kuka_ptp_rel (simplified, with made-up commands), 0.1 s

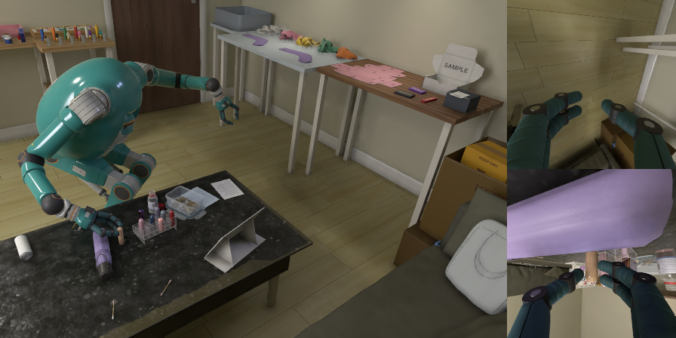R joints -8 11 52 115 99 -58 -165, 289 -490 478, 84 20 -50, -26 96 -5, 21, tips 0 -20 145, 12 17 146, -12 19 146. L joints 42 73 3 120 -134 87 74, 560 414 575, 47 19 -86, 67 56 48, 27, tips 0 23 145, 12 -21 146, -12 -21 146. Torso joints 157. Base. Camera 895 -1522 1438, -9 85 -51, 99 14 6

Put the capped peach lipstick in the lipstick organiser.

R: PTP_REL {A1 -0.60, A2 0.00, A3 0.39, A4 0.87, A5 0.28, A6 -0.11, A7 0.63}
R: GRIP(26.4)
L: GRIP(27.9)
